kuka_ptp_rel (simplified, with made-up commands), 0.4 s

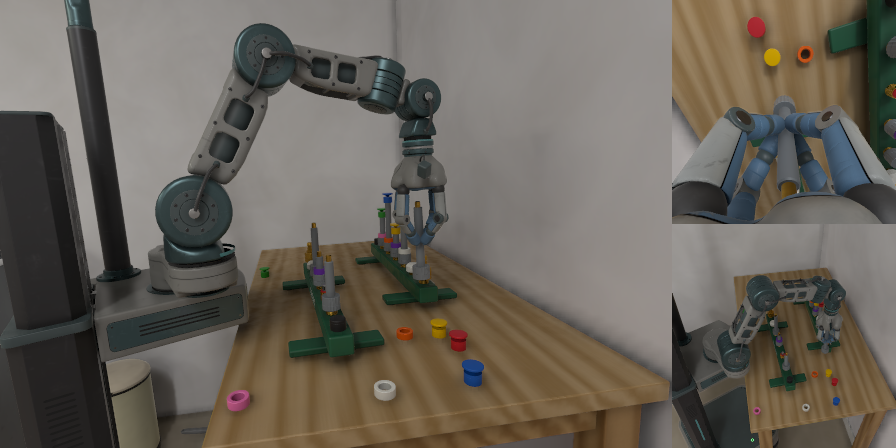R joints 90 -75 21 88 1 70 -112, 459 -273 999, 1 -1 -100, -11 99 -1, 10, tips 0 -11 156, 14 0 156, 0 17 157, -14 0 156. Torso joints 579. Base. Camera -64 -806 1150, 52 84 -16, 85 -53 -6

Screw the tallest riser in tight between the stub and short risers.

PTP_REL {A1 5.05, A2 -9.34, A3 -11.54, A4 11.75, A5 0.04, A6 -0.19, A7 -11.88}
GRIP(0.0)
